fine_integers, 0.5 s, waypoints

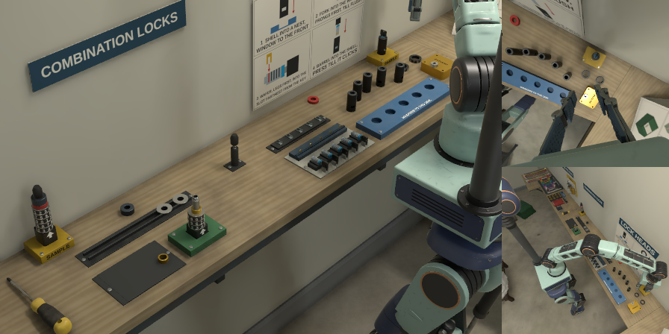R 482 -432 184, -1 1 -100, 65 -76 -1, 44. Base. Camera -614 1270 1154, 57 -56 -60, -71 -71 0
48239,-43214,18403,-29321,-10888,78,4408,0,0,0

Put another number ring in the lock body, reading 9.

49064,-47970,11097,-30106,-8712,125,4408,0,-1,0
